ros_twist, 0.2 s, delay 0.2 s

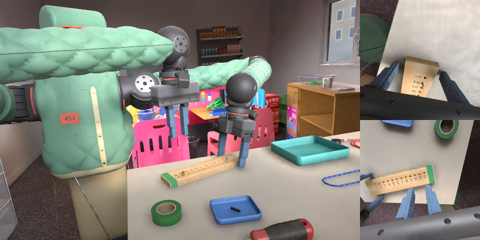R 515 257 135, 0 0 -100, 17 -99 0, 22. L 476 422 16, 4 -22 -97, 98 17 1, 84. Camera 1071 93 301, -93 28 -23, 31 95 -8

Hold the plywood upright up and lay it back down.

right_twist: {linear: {x: 0.000, y: 0.000, z: 0.000}, angular: {x: 0.00, y: 0.00, z: 0.00}}
right_gripper: {position: 0.022}
left_twist: {linear: {x: 0.001, y: 0.002, z: 0.001}, angular: {x: 0.00, y: 0.00, z: 0.00}}
left_gripper: {position: 0.044}
